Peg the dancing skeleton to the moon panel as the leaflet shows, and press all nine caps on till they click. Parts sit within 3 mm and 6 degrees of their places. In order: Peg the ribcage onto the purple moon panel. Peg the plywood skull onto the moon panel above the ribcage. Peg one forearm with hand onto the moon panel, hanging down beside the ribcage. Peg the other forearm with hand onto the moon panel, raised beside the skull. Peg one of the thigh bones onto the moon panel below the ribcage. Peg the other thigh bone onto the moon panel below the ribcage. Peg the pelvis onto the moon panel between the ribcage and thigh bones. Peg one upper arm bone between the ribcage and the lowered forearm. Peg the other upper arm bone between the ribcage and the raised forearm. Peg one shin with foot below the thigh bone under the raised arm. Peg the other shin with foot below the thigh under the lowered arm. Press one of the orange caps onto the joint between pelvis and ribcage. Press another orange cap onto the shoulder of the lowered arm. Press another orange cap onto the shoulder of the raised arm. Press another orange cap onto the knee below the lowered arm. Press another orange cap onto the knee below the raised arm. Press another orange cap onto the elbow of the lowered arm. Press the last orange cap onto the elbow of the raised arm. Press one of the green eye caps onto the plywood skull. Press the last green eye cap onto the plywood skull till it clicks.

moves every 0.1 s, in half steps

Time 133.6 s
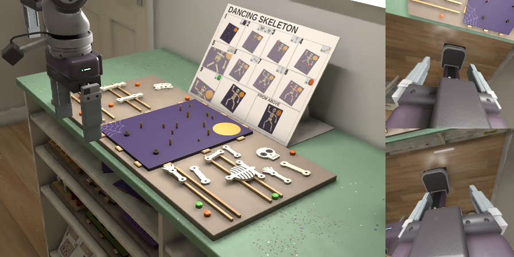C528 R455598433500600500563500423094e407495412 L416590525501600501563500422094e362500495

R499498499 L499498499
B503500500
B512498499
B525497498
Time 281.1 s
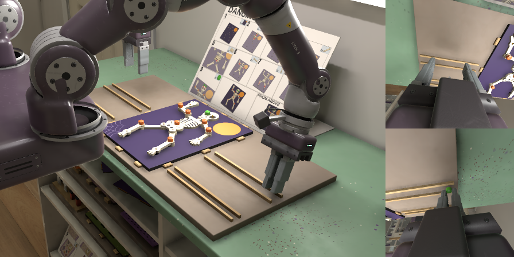C528 R544645462474594478566500425013e517538460 L460630593500600500561500421070e428523556

R475456569500454500500
R469466594500438500500
R465482607500428500500
R463492614500424500500
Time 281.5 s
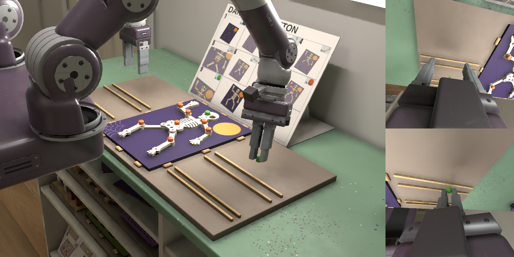C528 R537639482488594468593499464013e507533473 L460630593500600500561500421070e428523556

R463498617501424501500
R463498617501424501500
R463500617500424500500
R463500620500424500500
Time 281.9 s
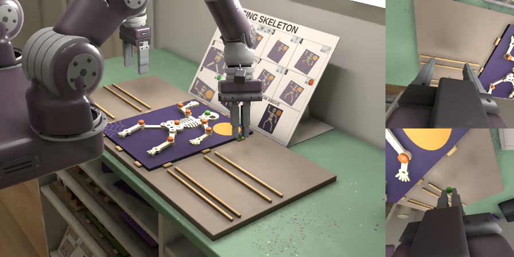C528 R529639508507594466598500519013e496534489 L460630593500600500561500421070e428523556

R463498620501424501500
R463498617501424501500
R466500614503426500500
R469500603503434500500
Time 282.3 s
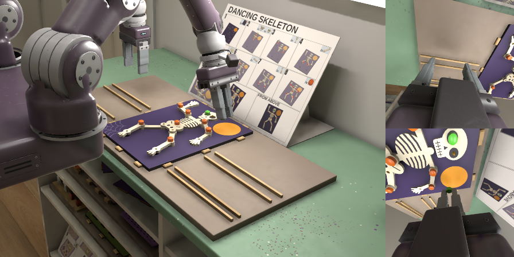C528 R522639532523594474574500568013e485538500 L460630593500600500561500421070e428523556

R474504587503444500500
R481510566501458501500
R487516547500470500500
R493514524501482499500
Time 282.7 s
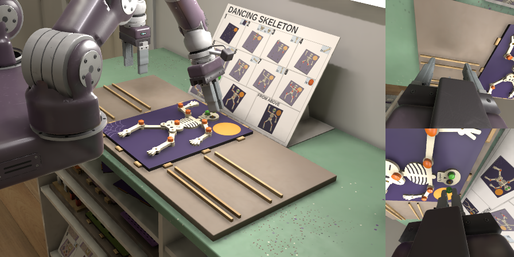C528 R518642546529594481552501586013e479544506 L460630593500600500561500421070e428523556

R496508510503492500500
R499502501
R501500499500500500500
hold
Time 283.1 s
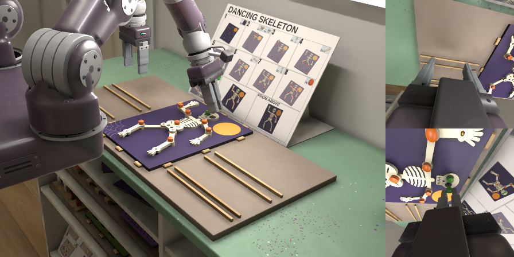C528 R517643547530594483550500587013e479545506 L460630593500600500561500421070e428523556

hold
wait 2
R499498496
R500498494
hold
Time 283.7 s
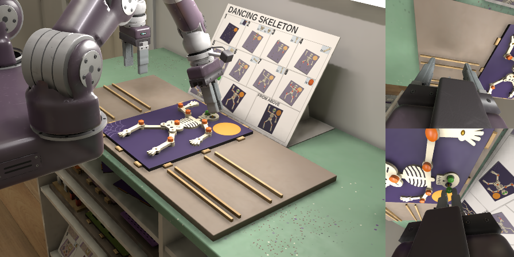C528 R518643546530594483550500587013e479544506 L460630593500600500561500421070e428523556

hold
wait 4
R499502499503500503500
R499506499503500506500
R499508499
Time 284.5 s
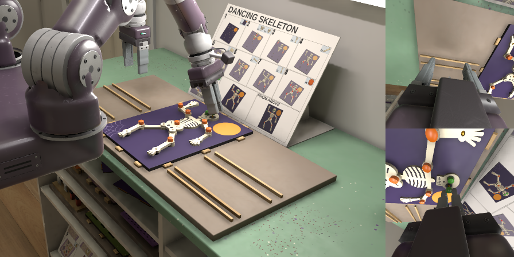C528 R517643546528595484550500587013e480545506 L460630593500600500561500421070e428523556

R500508497
R500512497
R499514499
R499514499
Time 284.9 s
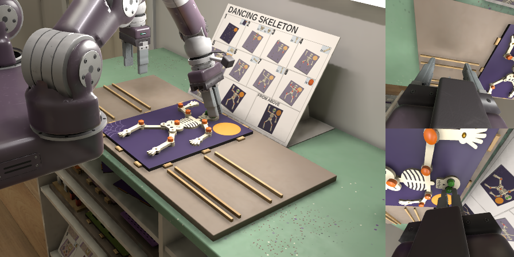C528 R517646546528595484550500587013e480546507 L460630593500600500561500421070e428523556

R500518497
hold
hold
hold
